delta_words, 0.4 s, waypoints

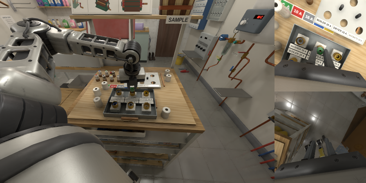R 441 252 36, 0 100 0, 62 0 -78, 32. L -27 310 382, -4 96 27, 99 1 14, 23. Base. Head 38 41. Camera 397, 0 66 75, 100 0 0

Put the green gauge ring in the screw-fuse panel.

R right 1 away 1 tipaway 0 L down 8 tipright 1 close 22 B500500500
